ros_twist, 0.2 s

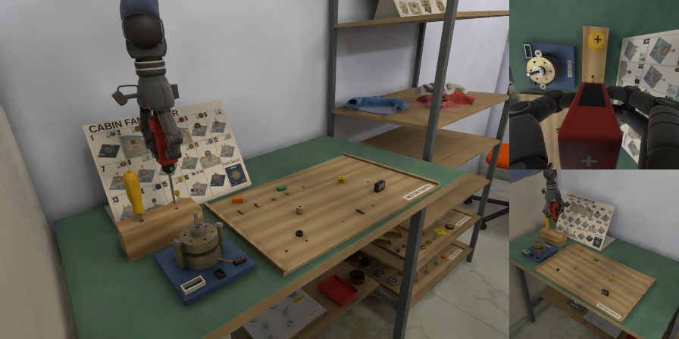R 870 71 213, 2 1 -100, 100 2 2, 35, tips 0 -32 158, 15 25 160, -15 25 160. Base. Camera 193 267 445, 78 -50 -39, -56 -82 -7

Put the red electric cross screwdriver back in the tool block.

twist: {linear: {x: -0.001, y: 0.002, z: 0.003}, angular: {x: 0.00, y: 0.00, z: 0.00}}
gripper: {position: 0.020}
thumb: {thumb_x: 0.000, thumb_y: 0.000, thumb_z: 0.000}
index: {index_x: 0.000, index_y: 0.000, index_z: 0.000}
middle: {middle_x: 0.000, middle_y: 0.000, middle_z: 0.000}
cmd_vel: {linear: {x: 0.000, y: 0.000}, angular: {z: 0.00}}
